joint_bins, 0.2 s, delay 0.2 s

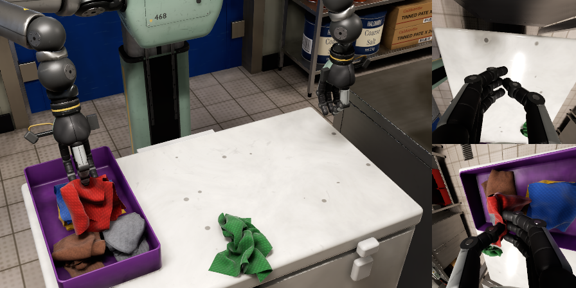R joints 130 69 -127 111 -69 -1 -50, 559 -404 1013, 38 0 -92, -92 1 -38, 1, tips 0 -7 143, 23 5 145, 0 11 147, -23 5 145. L joints 124 39 -128 101 -71 22 -34, 542 269 992, -1 1 -100, 100 -2 -1, 0, tips 0 6 145, 23 -3 146, 0 -9 147, -23 -4 146. Torso joints 716. Base. Camera 1491 -527 1780, -72 34 -60, 43 90 0

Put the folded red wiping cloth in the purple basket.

128 136 128 137 127 123 129 0 128 128 128 128 128 128 128 128 128 128 128 128 128 128 128 128 128 128 128 0 128 128 128 128 128 128 128 128 128 128 128 128 128 128 128 128
